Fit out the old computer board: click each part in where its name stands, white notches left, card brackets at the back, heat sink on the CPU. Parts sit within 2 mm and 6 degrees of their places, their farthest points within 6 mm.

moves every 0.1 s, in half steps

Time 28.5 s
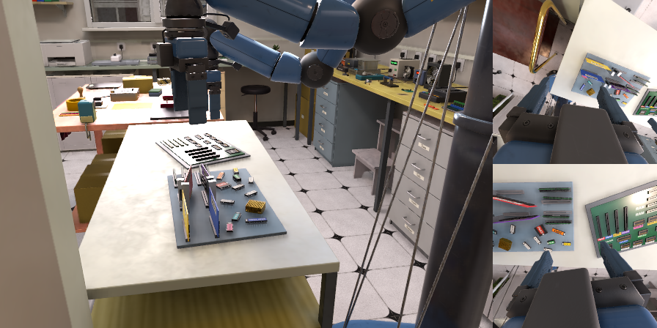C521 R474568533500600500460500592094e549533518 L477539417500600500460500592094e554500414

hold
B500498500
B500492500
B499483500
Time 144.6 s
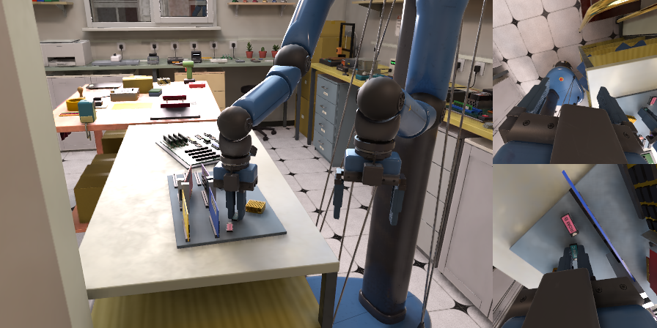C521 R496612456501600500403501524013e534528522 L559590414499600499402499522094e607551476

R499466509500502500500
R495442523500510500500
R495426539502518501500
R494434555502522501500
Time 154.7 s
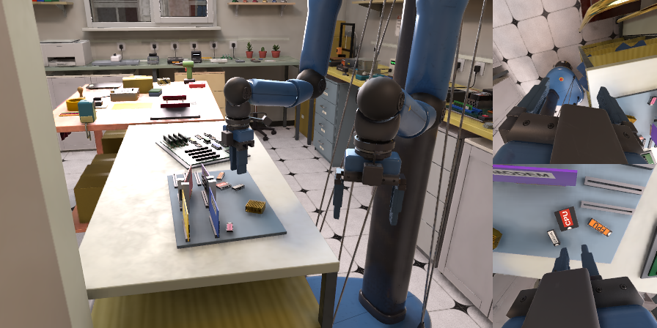C521 R497605509500600500445500583026e554551565 L559590414499600499402499522094e607551476

R510512443500478500500
R507514459498484499500
R503512476497490501500
R502508489
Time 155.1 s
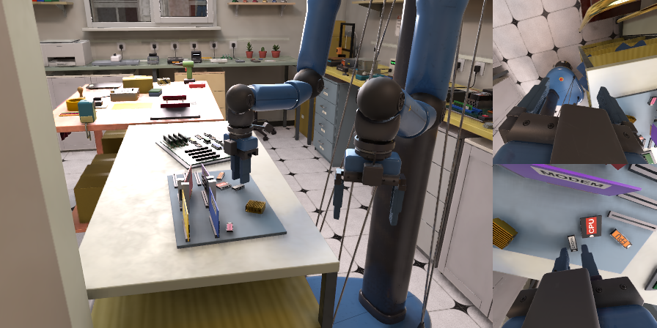C521 R498608501500600500436500577026e552550561 L559590414499600499402499522094e607551476

R500504496500498500500
hold
hold
R500510500
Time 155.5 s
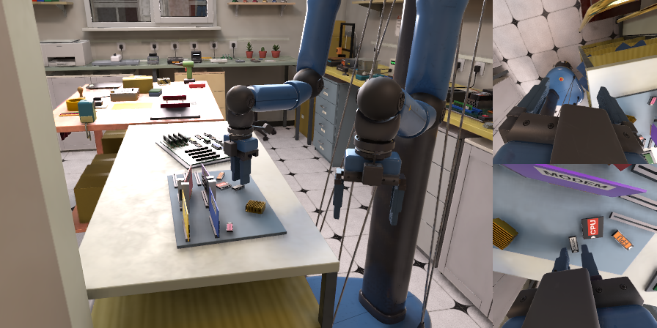C521 R498608500500600500435500576026e551549560 L559590414499600499402499522094e607551476

R502518501
R502518501
R500512500
hold
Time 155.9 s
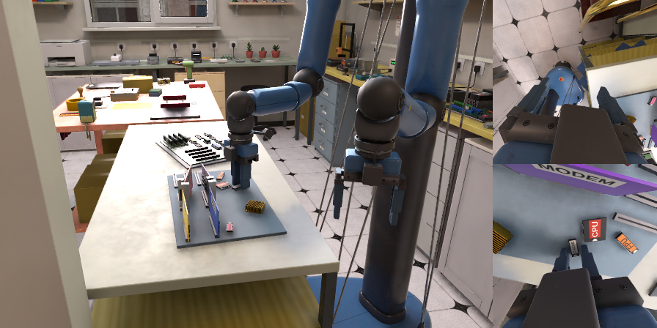C521 R498612500500600500435500576026e551549560 L559590414499600499402499522094e607551476

hold
R500500500498500499474
hold
hold
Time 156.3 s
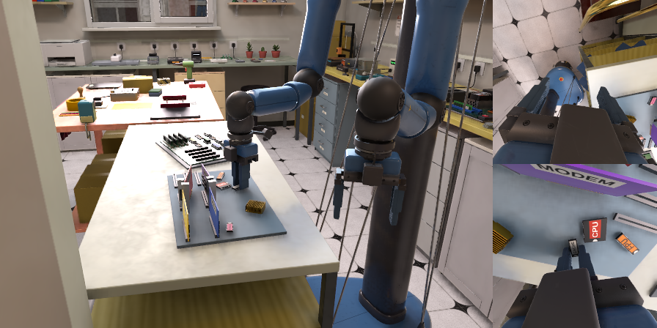C521 R498612500500600500435501576014e551549560 L559590414499600499402499522094e607551476

hold
hold
hold
R499486502499502502500
R499474506498504503500
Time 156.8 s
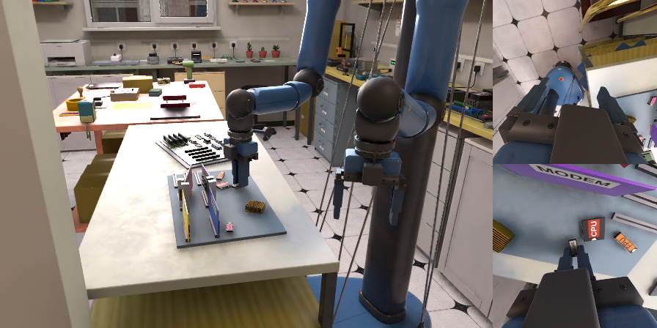C521 R498610501499600499436501577014e552550561 L559590414499600499402499522094e607552476

R495468523498510503500
R491470541499518502500
R486480560500528500500
R482492574501534498500
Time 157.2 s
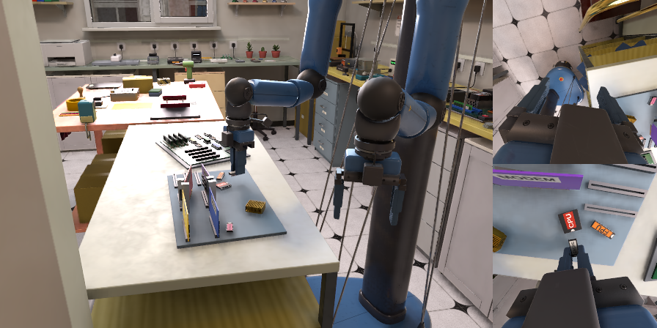C521 R495605511498600498450501587014e555551565 L559590414499600499402499522094e607551476

R480496577500534500500
R480498577500536500500
R482498578500536500500
R482496578502536501500
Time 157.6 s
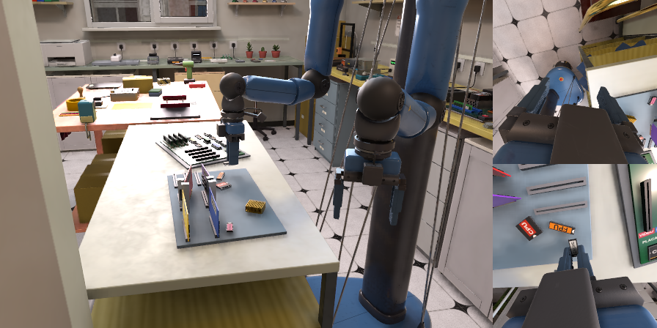C521 R491604529498600498475502597014e559551571 L559590414499600499402499522094e607551476

R482496578502536501500
R479496579500536500500
R479496579501536498500
R482496578503534499500
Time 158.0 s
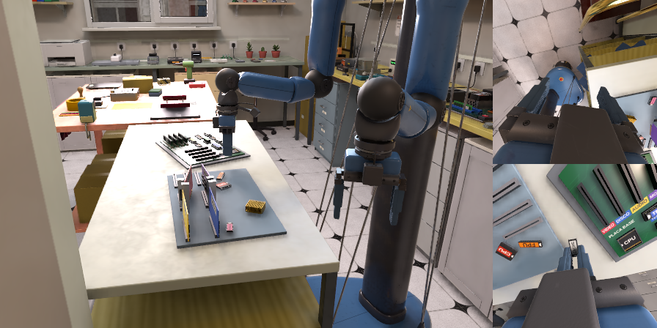C521 R487603546498600498503502600014e562551574 L559590414499600499402499522094e607551476

R482496578502534501500
R480496577502536501500
R480498577502536501500
R480498577500536500500
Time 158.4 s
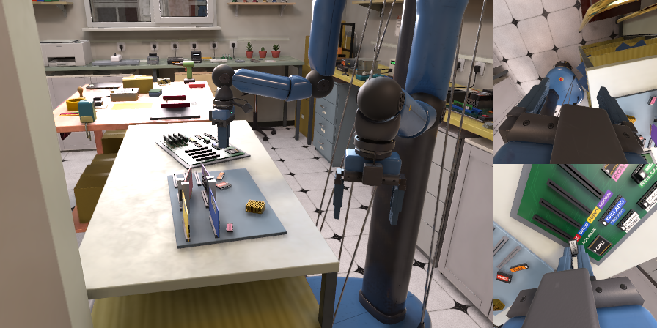C521 R482603564498600499530501595014e563551574 L559590414499600499402499522094e607551476

R480498577500536500500
R480498577502536501500
R481498580502536501500
R482498578501534498500
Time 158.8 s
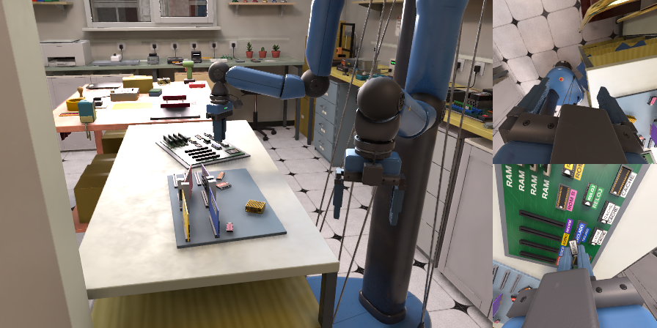C521 R478602581498600500555502583014e559551575 L559590414499600499402499522094e607551476

R481500575499534497500
R481500575500534496500
R482500578502536497500
R481500575501534498500
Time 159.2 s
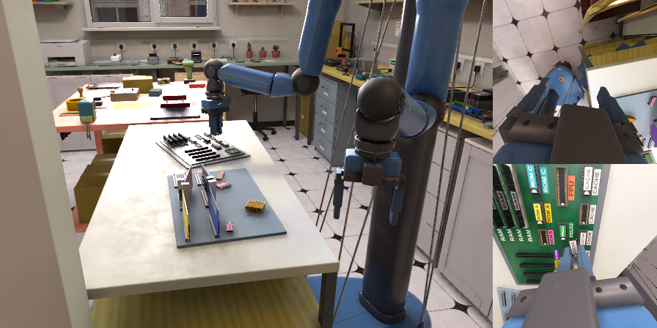C521 R474603598500600500576500565014e552551578 L559590414499600499402499522094e607551476

R486506564500530500500
R489510552502524501500
R491514537502516501500
R493516522500510500500
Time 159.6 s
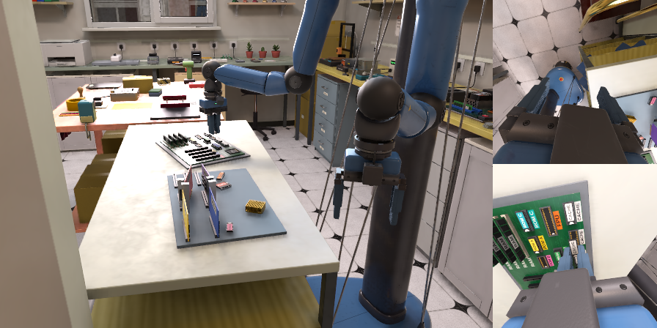C521 R471605609500600500585500552014e546550581 L559590414499600499402499522094e607551476

R495512511500506500500
R499506506
R501504503
hold
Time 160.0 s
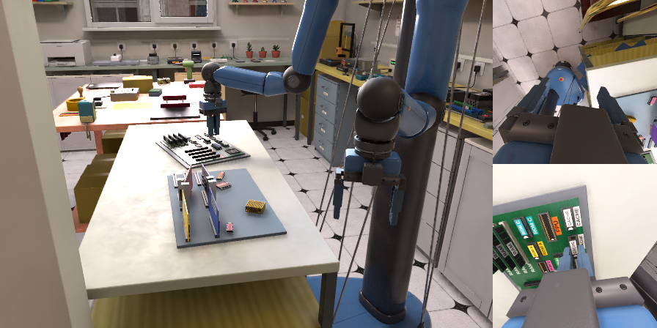C521 R471607610500600500586500551014e545549582 L559590414499600499402499522094e607551476

hold
hold
hold
R501508498
R501518498
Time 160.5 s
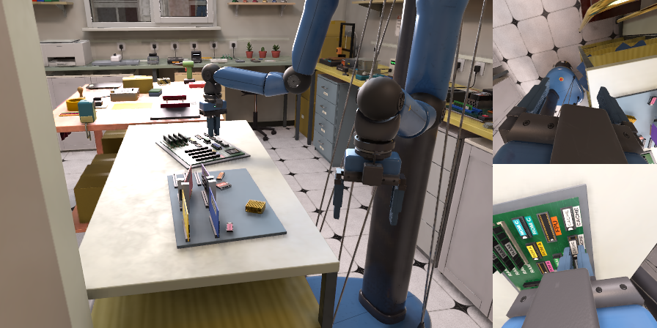C521 R471608610500600500586500551014e546549582 L559590414499600499402499522094e607551476

R500518500
R500512500
R500506500
hold
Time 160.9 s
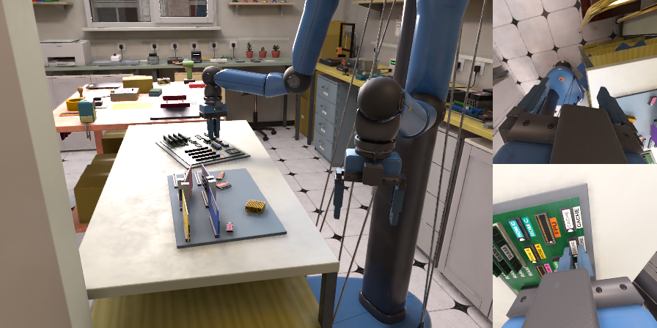C521 R471610610500600500586500551014e546549581 L559590414499600499402499522094e607551476

R500504500500500500500
hold
R500508500
R500522500
R500538500
R500540500
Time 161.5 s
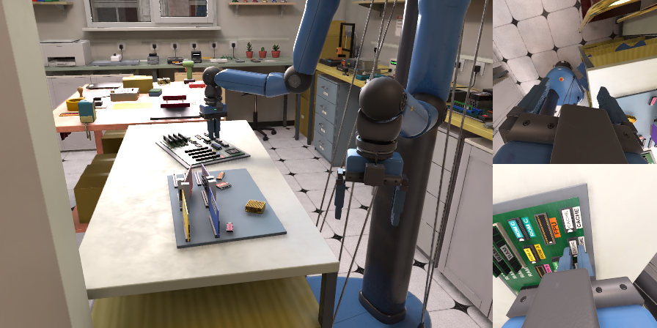C521 R471610610499600501586501551014e545549582 L560590414499600499402499522094e607551476

hold
hold
R500530500
R500522500
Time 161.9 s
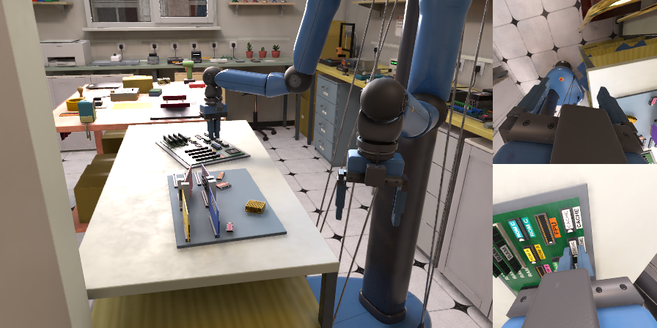C521 R471610610499600501586501551014e545549582 L560590414499600499402499522094e607551476

R500514500
R500508500
R500502500
R500500500
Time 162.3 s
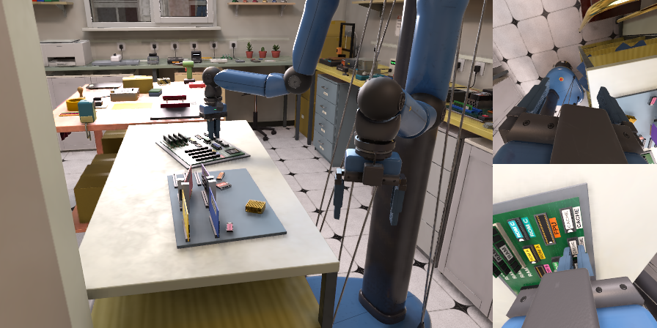C521 R471610610499600500586500551014e546550581 L559590414499600499402499522094e607552476

R500496500
R500494500
hold
hold
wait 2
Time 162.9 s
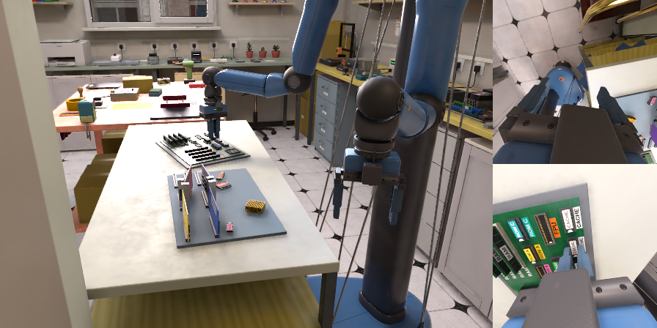C521 R471610610500600500586500551014e546549581 L559589414499600499402500522094e607552476

hold
R500494500500500500510
R500494500500500500509
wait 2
R502494497502500501500
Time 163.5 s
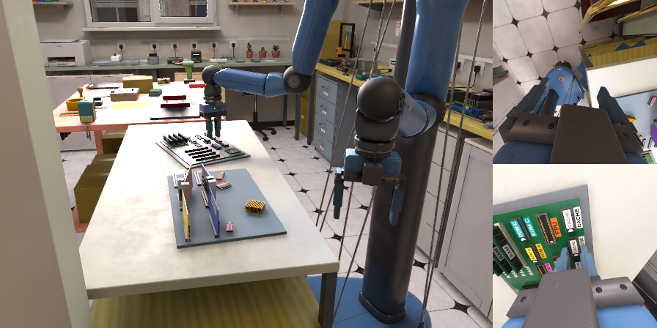C521 R471609610500600500586500551023e546549582 L559590414499600499402499522094e607551476

R500482496501498503500
R500474488501490503500
R503474476502482501500
R505480465500474500503
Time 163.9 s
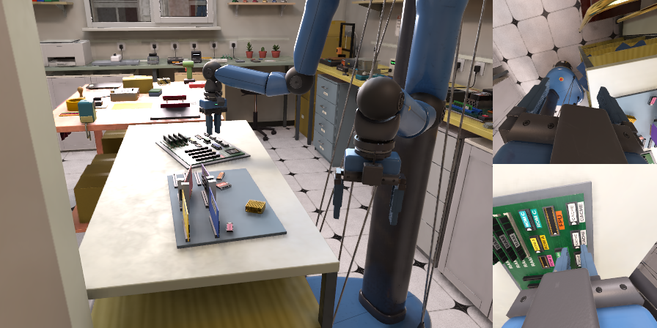C521 R471604607498600501582501557023e548550580 L559590414499600499402499522094e607551476

R508490458500468500500
R506496452500464500500
R506498452500462500500
R506498452500462500500
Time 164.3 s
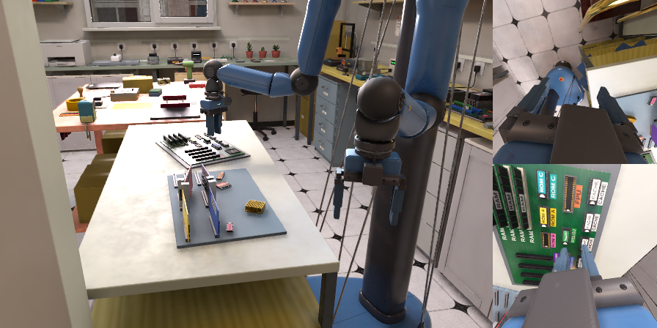C521 R472603597497600501564501577026e551551578 L559590414499600499402499522094e607551476

R506500452500462500500
R506498452500462500500
R507498450500464500500
R506498449500464500500
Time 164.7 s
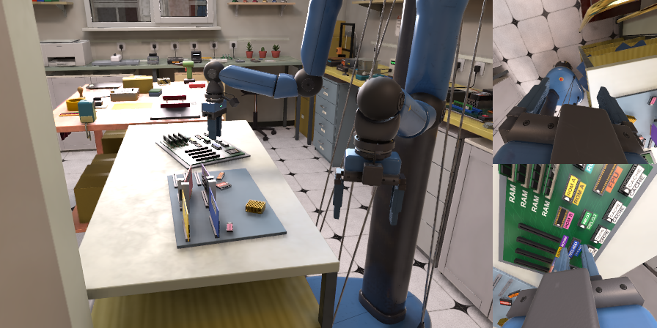C521 R474603586497600501539501592026e554551576 L559590414499600499402499522094e607551476

R506498452500462500500
R506498452500462500500
R506498452498462499500
R506496452498464499500
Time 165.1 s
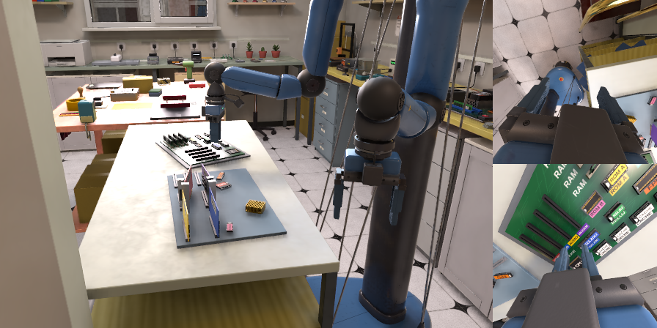C521 R475602576497600500515500599026e556551575 L559590414499600499402499522094e607551476

R506496452500464500500
R506498452500462500500
R506500452500462500500
R506500452500464500500
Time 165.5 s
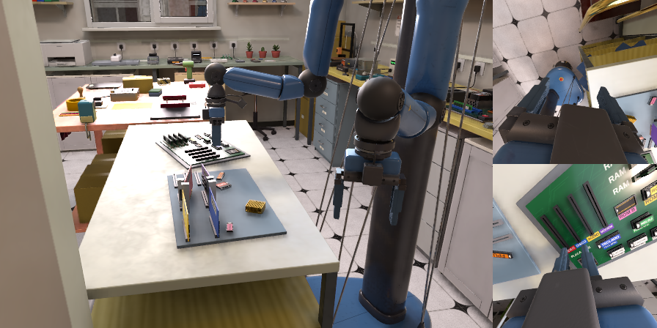C521 R477602564498600500482500598026e557551574 L559590414499600499402499522094e607551476

R506498452500464500500
R505498451500462500500
R505500451500462500500
R506502452500464500500
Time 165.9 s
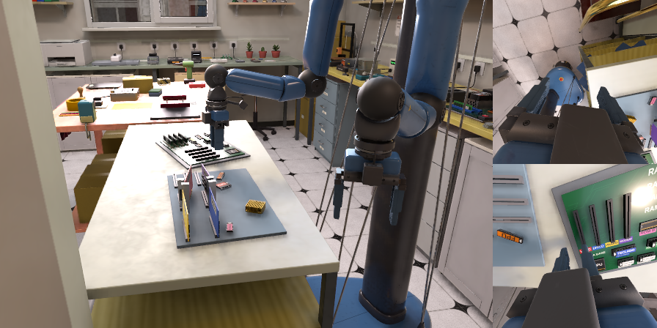C521 R478602553498600500455499589026e556551573 L559590414499600499402499522094e607551476

R506502452500464500500
R506500452500462500500
R506502452500462500500
R506504452498464499500
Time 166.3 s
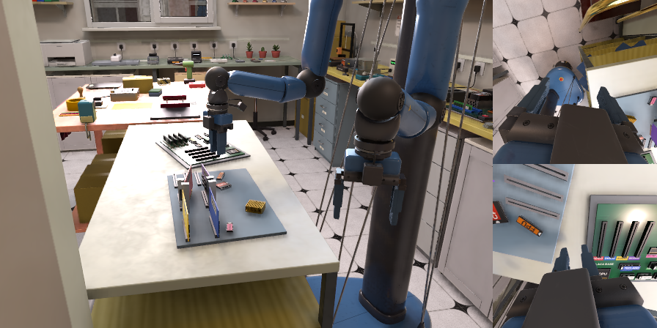C521 R479602543498600500431499572026e555551571 L559590414499600499402499522094e607551476

R507504455499464497500
R507504455502464497500
R506504452501464498500
R506506449498462499500
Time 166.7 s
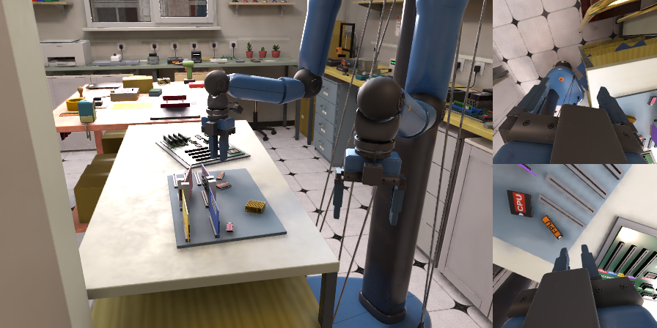C521 R481603532500600500414500550026e552550568 L559590414499600499402499522094e607551476

R506508452498462499500
R506508457500466500500
R505508461500470500500
R505510470500478500500
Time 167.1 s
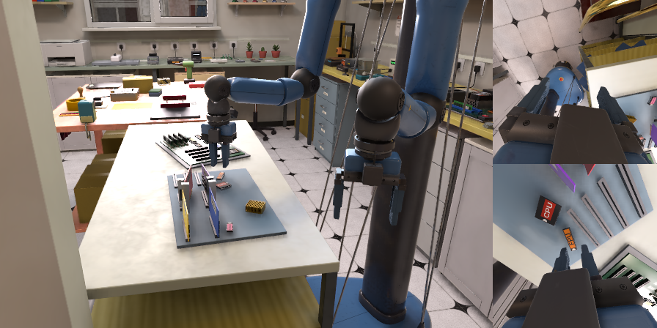C521 R482605523500600500404500528026e549550565 L559590414499600499402499522094e607551476

R504514479500484500500
R501512487500490500500
R500508493499494502500
hold
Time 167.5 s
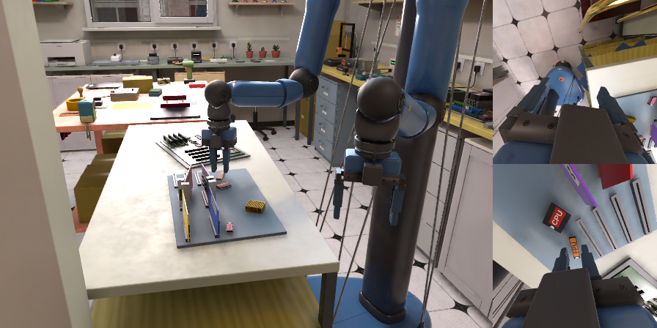C521 R482608519500600500401500517026e549550564 L559590414499600499402499522094e607551476

hold
hold
R502510501
R502520501
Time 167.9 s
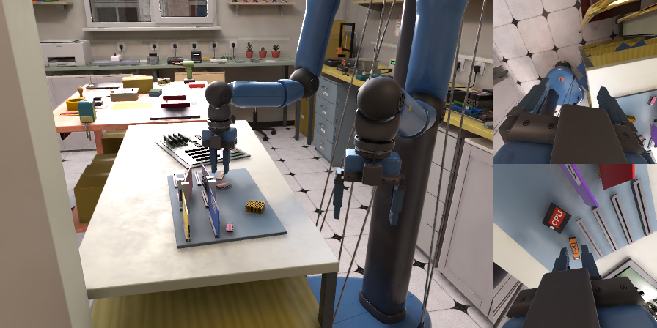C521 R483609519500600500401500517026e549550564 L559590414499600499402499522094e607551476

R500518500
R500512500
hold
hold
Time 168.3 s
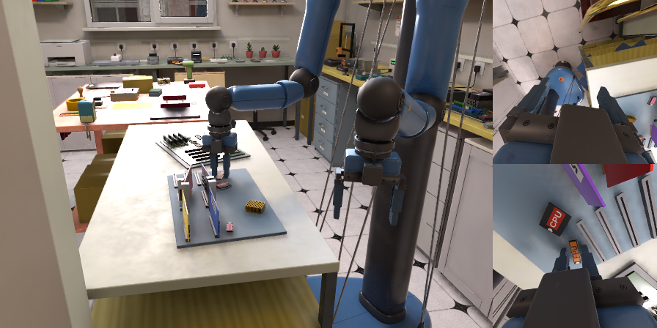C521 R483612519500600500401500517026e549550564 L559590414499600499402499522094e607551476

R500500500500500500474
hold
hold
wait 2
R500498500
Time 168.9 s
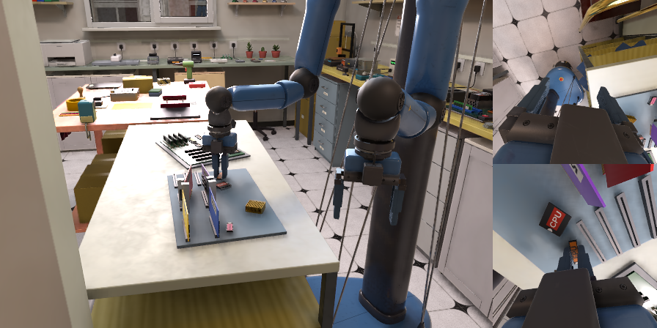C521 R483612519500600500401500517014e549550564 L559590414499600499402499522094e607551476

hold
hold
hold
R499486502
R497470508500504500500
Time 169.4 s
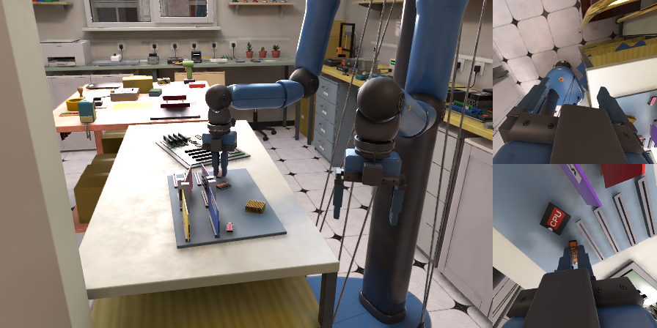C521 R482611519500600500401500517014e549550564 L559590414499600499402499522094e607552476

R495468520499514497500
R493474531499524497500
R490484543500530500500
R487494551502536501500
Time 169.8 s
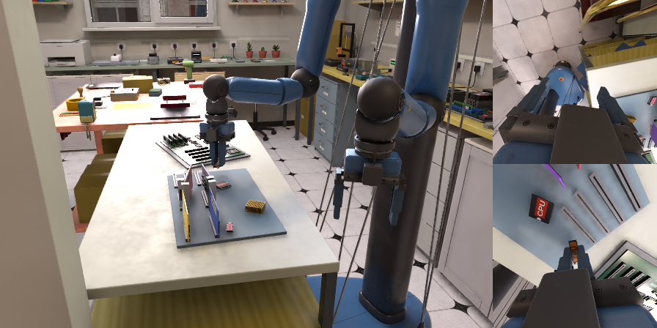C521 R480605527500600499407501536014e550550566 L559590414499600499402499522094e607551476

R486496553502538501500
R484496552500538500500
R485498550500536500500
R487498551500536500500
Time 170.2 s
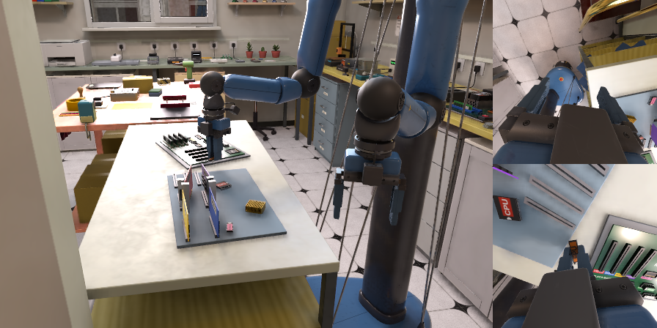C521 R477604538500600499421501561014e551550569 L559590414499600499402499522094e607551476

R488496554502538501500
R486496553502538501500
R485498550500538500500
R487498551500538500500
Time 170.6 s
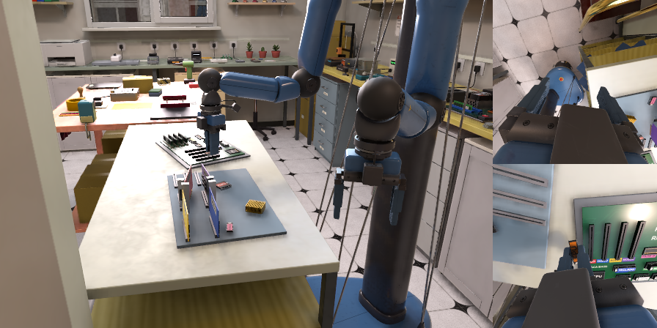C521 R474604550500600499442501582014e551550571 L559590414499600499402499522094e607551476

R486496553500536500500
R484496552501536498500
R484496552501538498500
R487496551502538501500
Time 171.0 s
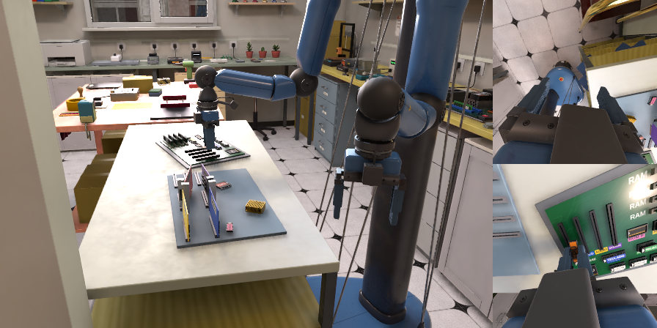C521 R471603561500600499468501595014e550550572 L559590414499600499402499522094e607551476

R487498551502536501500
R486498553500536500500
R486496553500538500500
R484496552502538501500
